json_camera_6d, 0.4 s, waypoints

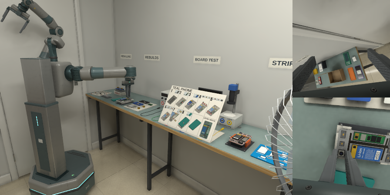R -190 -18 1864, -1 97 26, -74 17 -65, 19. L -1135 -602 1484, -67 71 24, 69 46 56, 128. Base. Camera 1345, 0 -97 -26
{"right": {"position": [-0.190, -0.018, 1.864], "rotation": [0.671, 0.197, -0.714, -0.741, 0.172, -0.649], "gripper": 0.019}, "left": {"position": [-1.135, -0.602, 1.484], "rotation": [-0.286, -0.539, 0.792, 0.688, 0.459, 0.562], "gripper": 0.128}, "base": [0.000, 0.000, 0.000]}

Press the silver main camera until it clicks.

{"right": {"position": [-0.190, -0.019, 1.863], "rotation": [0.671, 0.197, -0.714, -0.741, 0.170, -0.649], "gripper": 0.000}, "left": {"position": [-1.135, -0.602, 1.484], "rotation": [-0.287, -0.539, 0.792, 0.689, 0.459, 0.561], "gripper": 0.128}, "base": [0.000, 0.000, 0.000]}
